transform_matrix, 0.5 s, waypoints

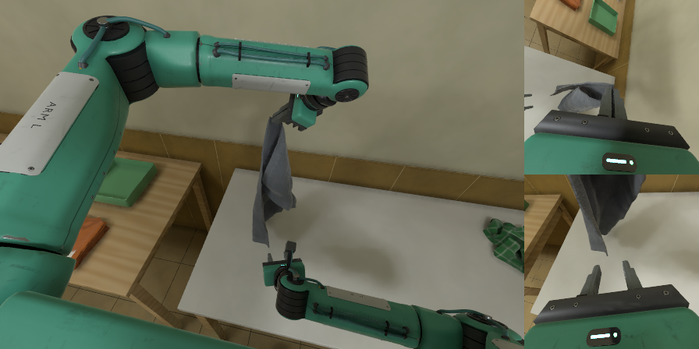R 457 31 995, 71 24 -66, 32 -95 0, 41. L 639 78 1385, 35 61 -71, 90 -1 44, 3. Base. Head 12 46. Camera 135 15 1704, 68 14 -72, 20 -98 0
right matrix: 0.626 0.320 0.712 0.457 0.208 -0.948 0.242 0.031 0.752 -0.004 -0.659 0.995; gripper: 0.041
left matrix: -0.260 0.899 0.353 0.639 0.796 -0.008 0.605 0.078 0.547 0.439 -0.713 1.385; gripper: 0.003
base: 0.000 0.000 0.000
head: 0.202 0.800

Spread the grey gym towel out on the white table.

right matrix: 0.605 0.247 0.757 0.484 0.157 -0.969 0.191 0.070 0.781 0.003 -0.625 0.979
left matrix: -0.261 0.898 0.353 0.639 0.796 -0.007 0.606 0.079 0.547 0.439 -0.713 1.385; gripper: 0.004
head: 0.200 0.801
